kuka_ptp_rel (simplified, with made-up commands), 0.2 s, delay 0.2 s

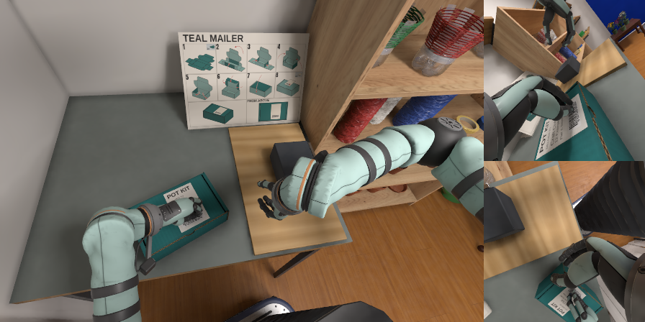R joints 75 35 -69 116 100 -114 -56, 429 -32 176, 80 10 -59, -58 -7 -81, 28, tips 13 20 104, 18 60 105, 3 60 105. L joints 25 17 -3 91 102 -98 -30, 475 117 83, 9 -37 -93, -21 90 -38, 0, tips 13 -35 103, 18 -46 105, 3 -47 105. Torso joints 313. Base. Camera 253 164 654, 47 -32 -82, -43 -90 11

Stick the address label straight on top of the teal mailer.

R: PTP_REL {A1 1.12, A2 1.88, A3 0.89, A4 1.15, A5 2.27, A6 -0.39, A7 -0.12}
R: GRIP(42.8)
L: PTP_REL {A1 0.90, A2 2.54, A3 1.16, A4 3.58, A5 3.50, A6 -2.97, A7 5.24}
L: GRIP(43.2)
L: SET_thumb({thumb_x -0.5, thumb_y 10.7, thumb_z -1.6})
L: SET_index({index_x 0.0, index_y -11.3, index_z -0.1})
L: SET_middle({middle_x 0.0, middle_y -11.1, middle_z -0.1})
